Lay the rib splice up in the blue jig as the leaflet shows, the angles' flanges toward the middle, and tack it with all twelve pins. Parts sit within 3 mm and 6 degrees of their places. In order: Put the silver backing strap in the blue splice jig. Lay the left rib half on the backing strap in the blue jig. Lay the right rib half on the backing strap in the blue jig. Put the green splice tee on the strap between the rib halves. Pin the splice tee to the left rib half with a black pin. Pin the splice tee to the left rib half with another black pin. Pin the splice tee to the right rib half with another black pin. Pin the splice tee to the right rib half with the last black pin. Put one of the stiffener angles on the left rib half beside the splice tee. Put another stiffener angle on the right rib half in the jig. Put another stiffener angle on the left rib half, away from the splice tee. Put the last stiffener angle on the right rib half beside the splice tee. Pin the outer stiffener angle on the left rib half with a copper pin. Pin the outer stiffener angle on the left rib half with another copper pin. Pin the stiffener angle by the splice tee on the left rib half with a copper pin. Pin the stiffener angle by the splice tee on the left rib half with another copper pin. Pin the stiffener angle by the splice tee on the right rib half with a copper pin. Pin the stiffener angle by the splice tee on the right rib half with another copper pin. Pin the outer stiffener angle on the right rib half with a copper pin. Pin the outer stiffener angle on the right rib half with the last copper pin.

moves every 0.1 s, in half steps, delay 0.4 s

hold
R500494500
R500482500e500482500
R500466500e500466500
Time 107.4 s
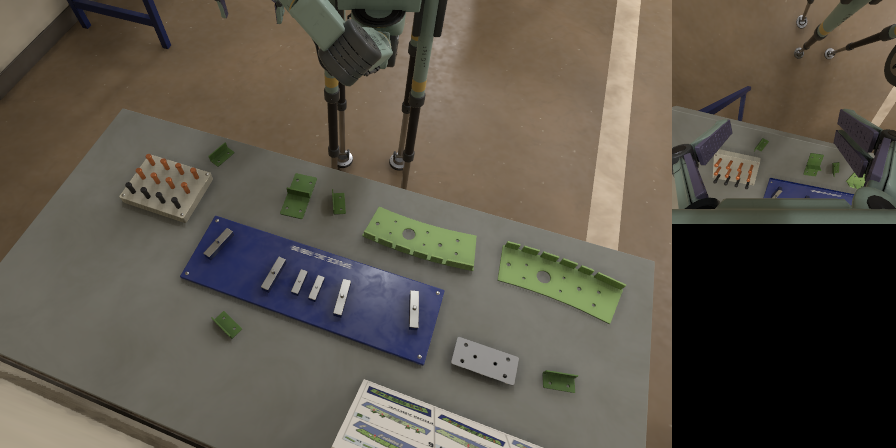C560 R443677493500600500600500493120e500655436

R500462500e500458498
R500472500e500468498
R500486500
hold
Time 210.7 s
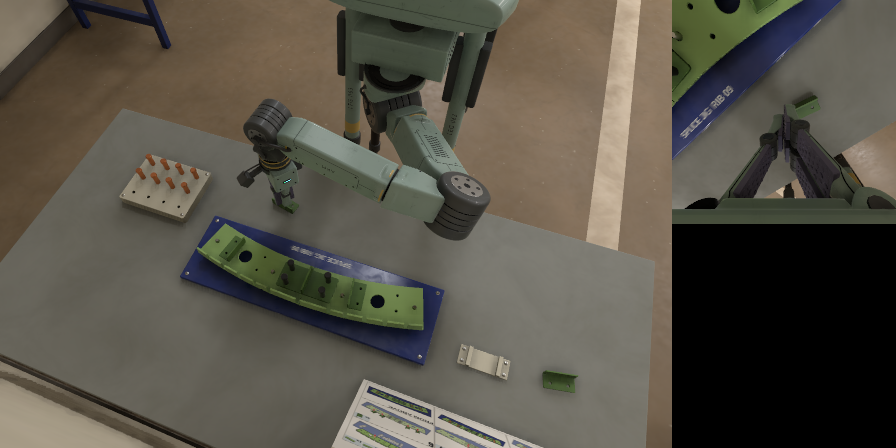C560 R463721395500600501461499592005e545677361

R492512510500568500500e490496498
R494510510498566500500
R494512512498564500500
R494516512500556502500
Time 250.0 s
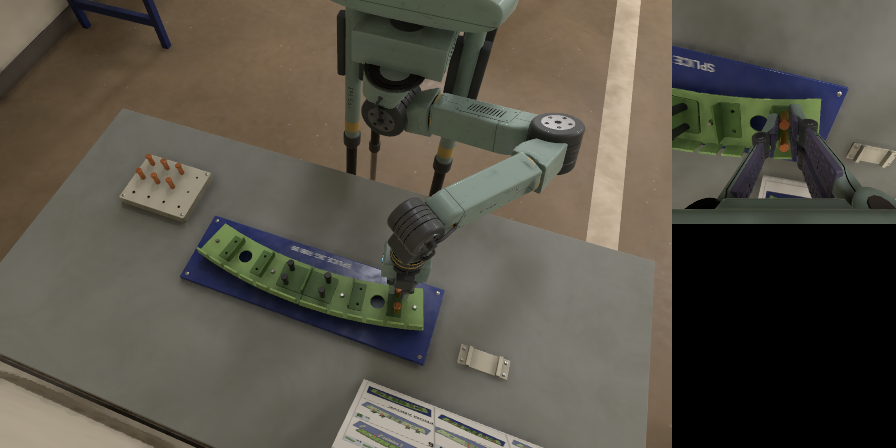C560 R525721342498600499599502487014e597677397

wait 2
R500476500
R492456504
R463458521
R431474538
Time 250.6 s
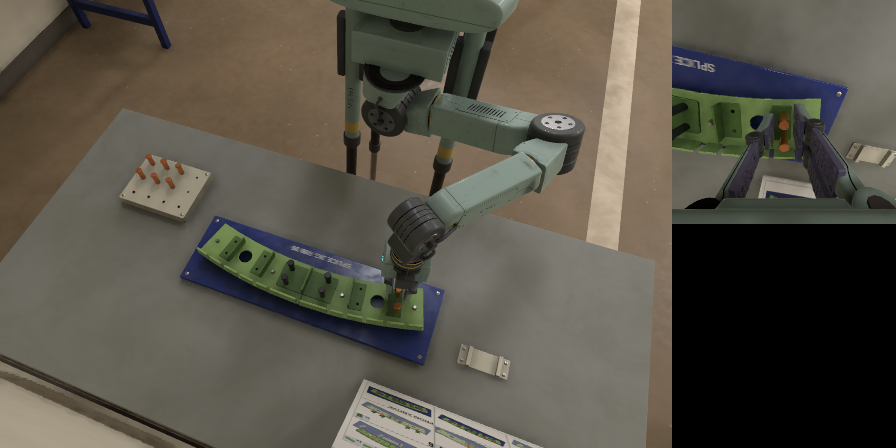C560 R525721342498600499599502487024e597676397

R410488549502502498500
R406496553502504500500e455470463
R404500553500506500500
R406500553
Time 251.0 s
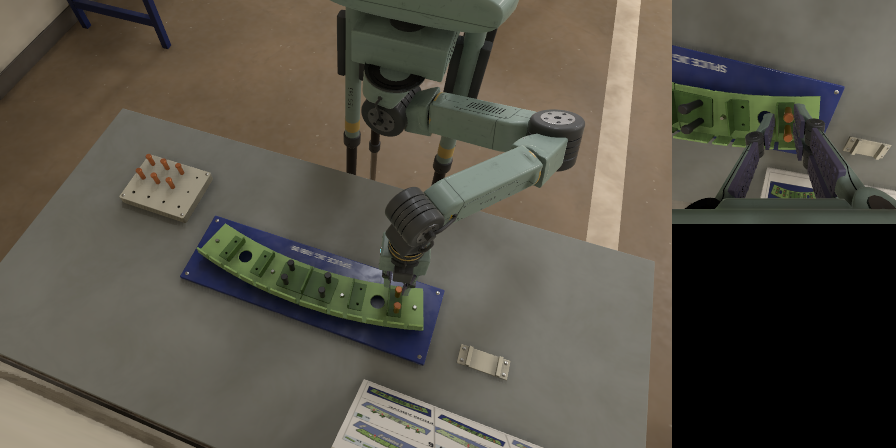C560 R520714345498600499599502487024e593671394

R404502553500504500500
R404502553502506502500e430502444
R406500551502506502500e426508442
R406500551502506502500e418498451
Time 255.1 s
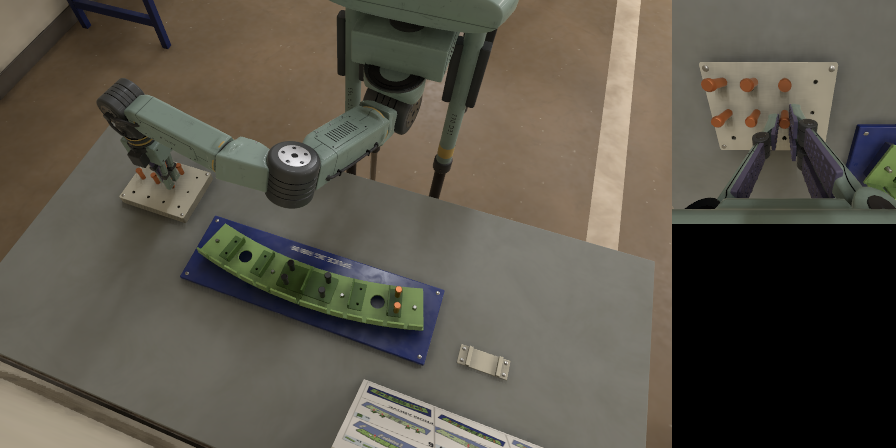C560 R391721412500600500594500466012e474670376

R586476439
R590490435500496498500
R590498437
R592502435500496498500
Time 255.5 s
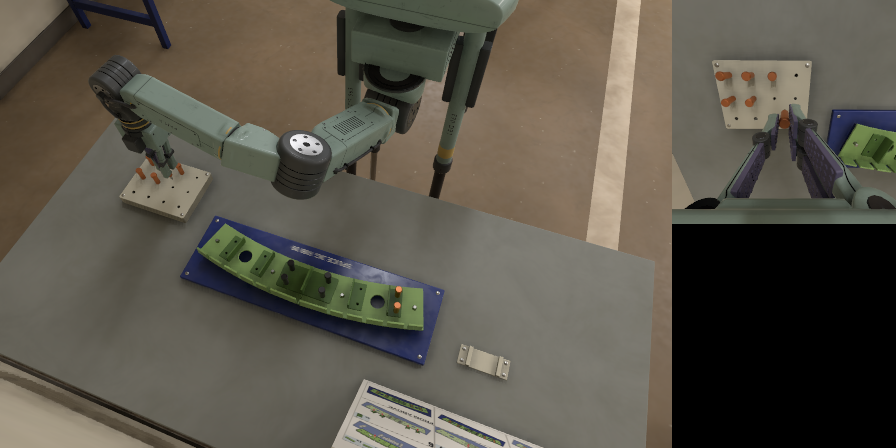C560 R400705406500600500594500467012e485663373

R590502435
R590500437500498498500
R590500437500496498500
R592502435
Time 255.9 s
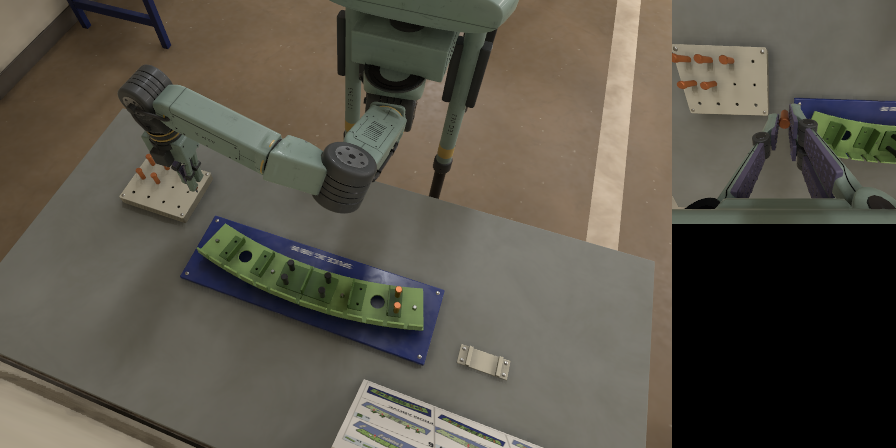C560 R417703395500600500595500469012e500663367

R590502435502498498500e596516495
R590502437502498498500
R592500435500496498500e594512509
R590500437e597492523
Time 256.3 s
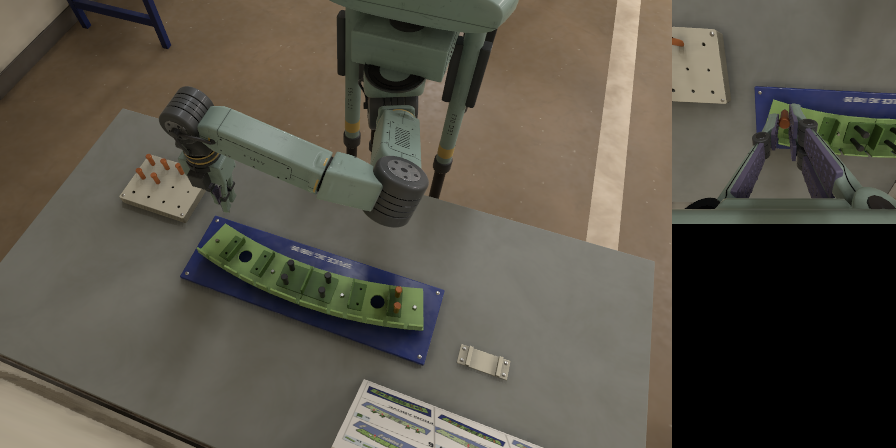C560 R439703380499600499596500472012e527667362

R588500437500496498500e591492527
R592500435e585506525
R590500435500496500500e581502531
R590502437e577490539
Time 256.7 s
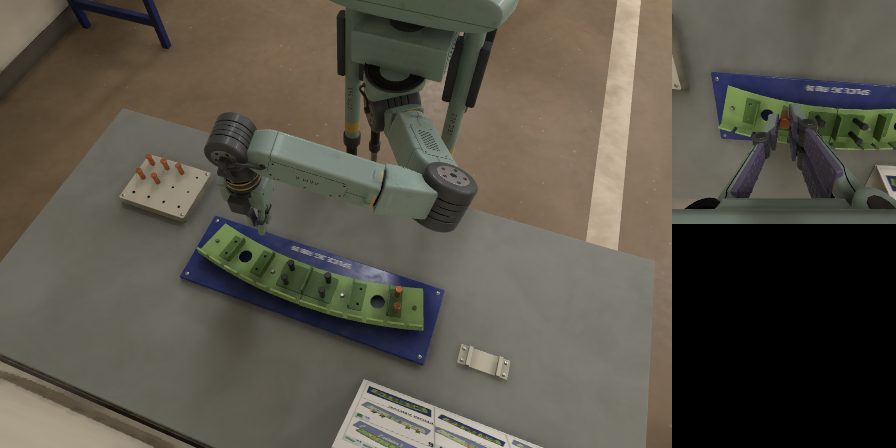C560 R456703368500600500596500473012e542669363

R592502437498496498500e569500536
R590504435e559510530
R586516437500498500500e555498538
R580530443500498500500e549500534
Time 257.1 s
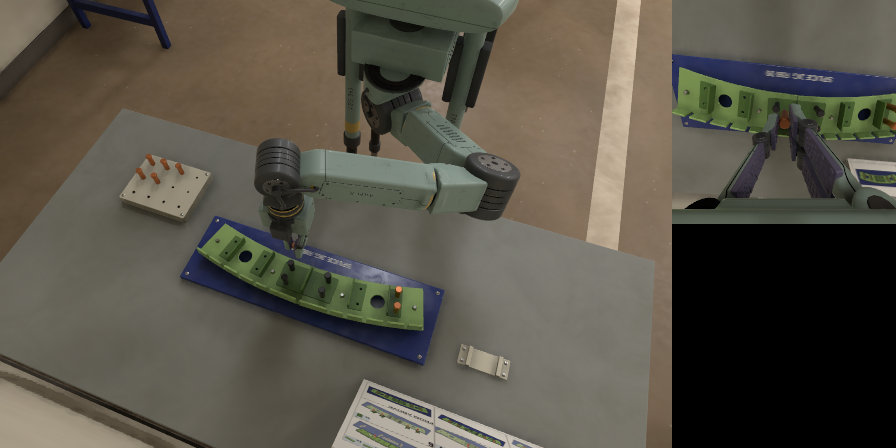C560 R478703354500600500597500476012e565668371

R559542460
R533548477
R514536490
R502516498
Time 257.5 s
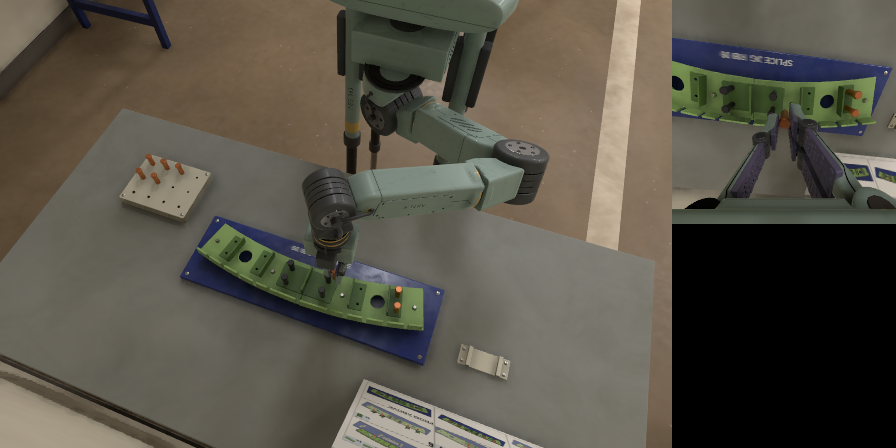C560 R495704342500600500597500478012e574669377

R500506500
hold
R500502500
hold
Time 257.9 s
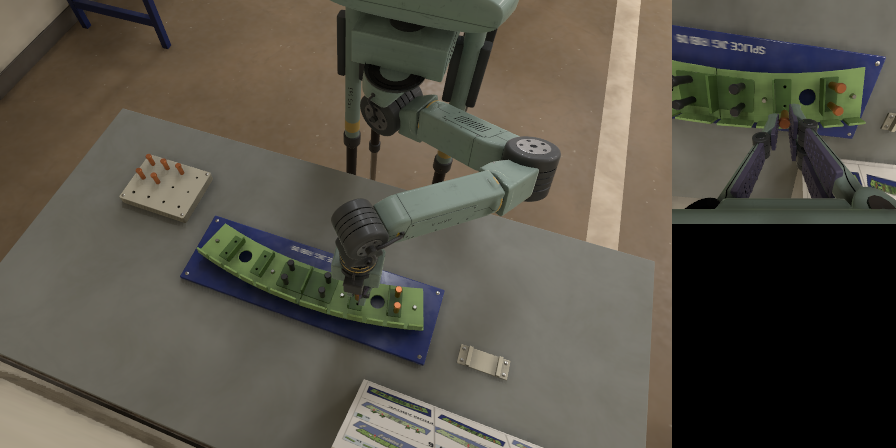C560 R504713336500600500598500478012e580673380

hold
hold
R500502500
R500506500
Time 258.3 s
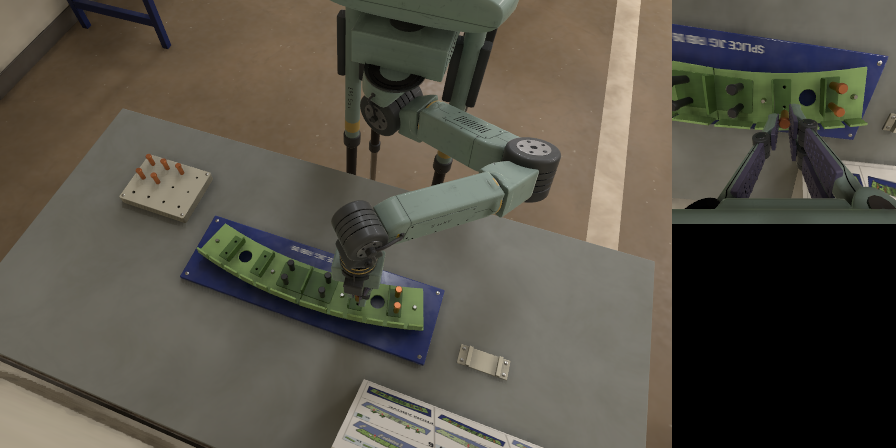C560 R504714336500600500598500478012e581674380

R500510500500500502500
R500512500
R500512500500500502500
R500512500
R500512500
R500512500
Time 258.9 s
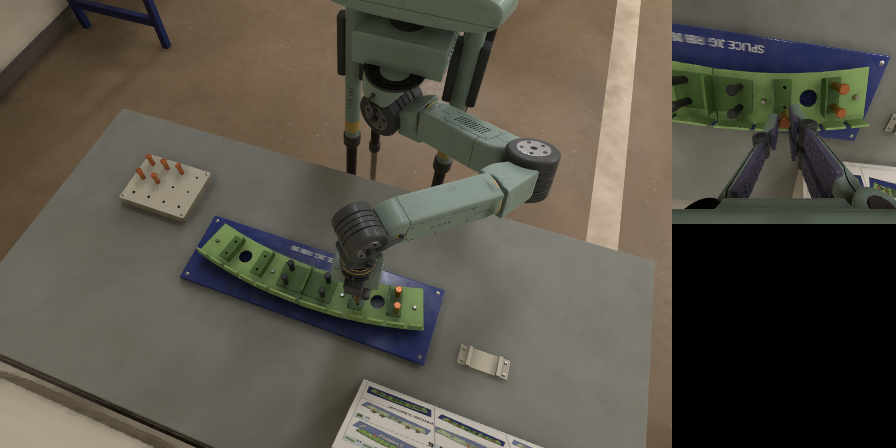C560 R504715336499600500598501478012e581675380

R500512500
R500510500
R500510500
R500512500
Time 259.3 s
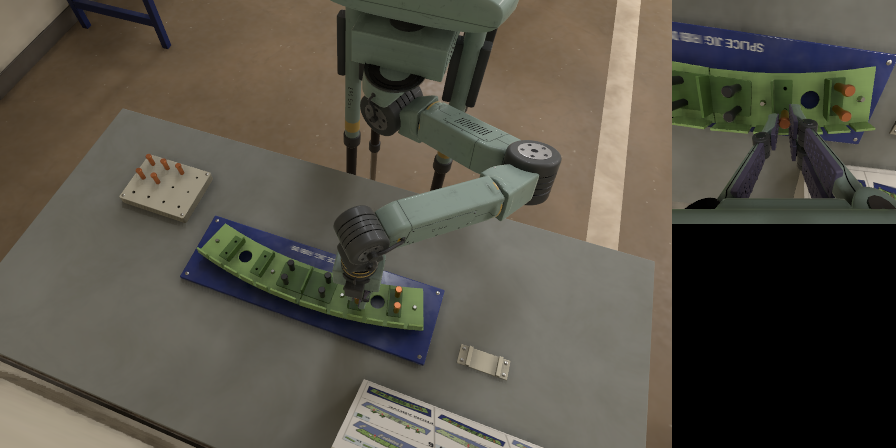C560 R504718336499600500598501478012e582677380

R500510500
hold
hold
R500500500500500500510
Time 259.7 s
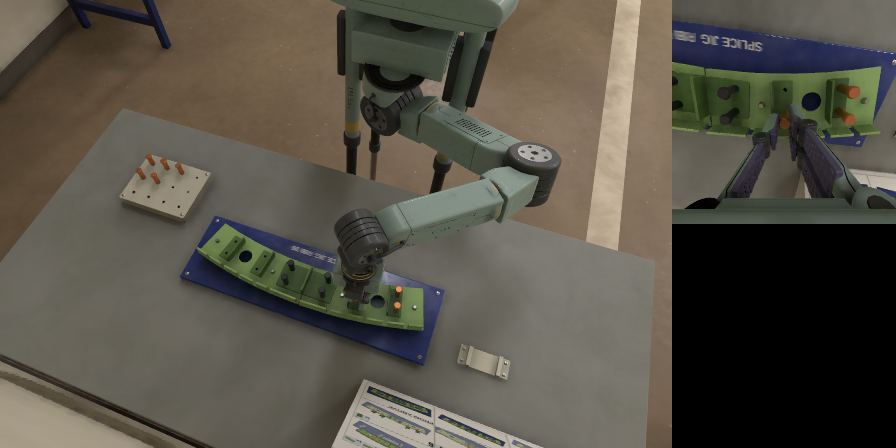C560 R504721336499600500598501478012e582678380

R500500500500500500512
hold
hold
hold
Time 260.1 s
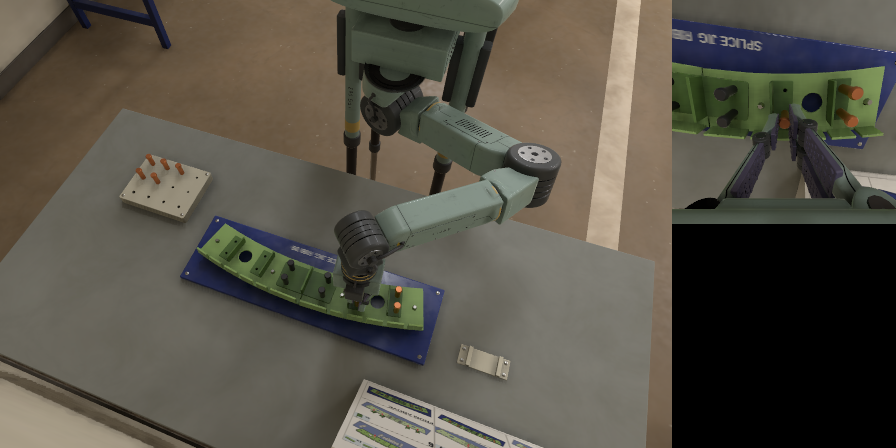C560 R504721336498600500598501478012e582678380

hold
hold
R500476502
R494456506
